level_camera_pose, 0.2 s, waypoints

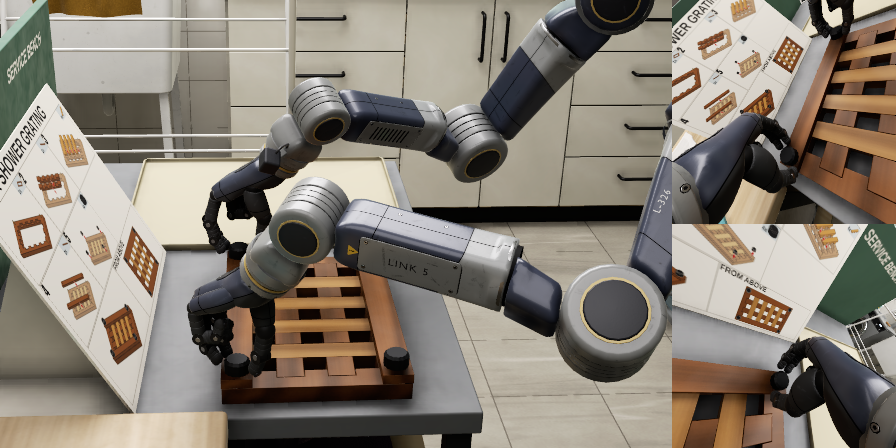R -126 614 1302, 0 100 0, -94 0 34, 35, tips 14 22 124, 23 71 125, 7 72 126, -10 40 63, -22 40 55. L -101 613 1000, 0 100 0, 81 0 -59, 35, tips 15 -22 124, 24 -72 125, 6 -72 125, -10 -40 62, -21 -40 57. Base. Camera 1545, 1 41 91, 100 -2 0
R469653576500600500406500534035t500500500i500500500m500500500r500500500l500500500 L475653500500600500581500441035t500500500i500500500m500500500r500500500l500500500 B500500500

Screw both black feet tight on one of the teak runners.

R468654576500600501400500494035r500500501l500501503 L475653500500600500598500478035i500501500r500500501l500500502
